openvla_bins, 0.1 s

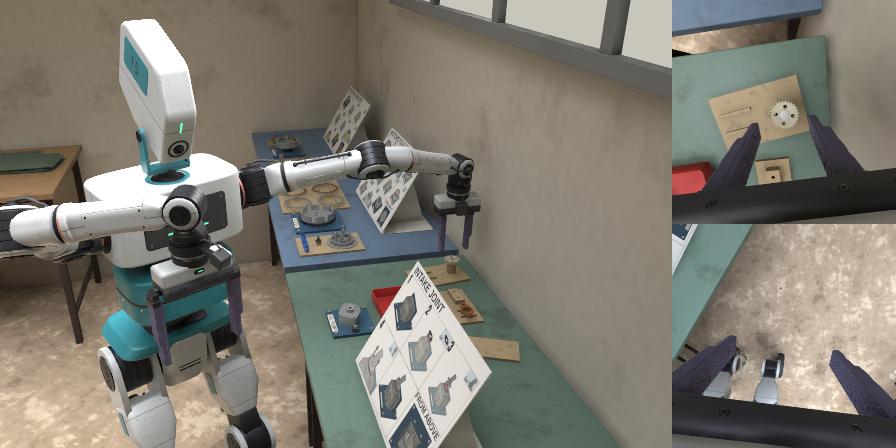R -238 208 1109, 2 91 42, -78 27 -56, 128. L 355 65 1886, 1 89 46, 98 -10 17, 66. Base. Camera 1756, -2 -91 -42

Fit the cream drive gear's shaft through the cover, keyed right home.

128 128 128 128 128 128 255 128 128 128 128 128 128 131 128 128 128
